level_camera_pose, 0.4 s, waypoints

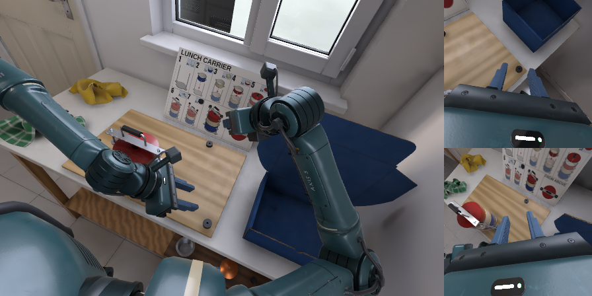R 80 329 383, -28 71 65, 92 1 40, 36. L -11 476 250, 68 71 18, 26 0 -97, 43. Base. Camera 1387, 11 74 66, 99 -14 0
R520582346472571565592501540036 L497619312568571518526500403043 B500500500

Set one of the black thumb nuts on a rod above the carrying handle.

L507647310570571510514500401043
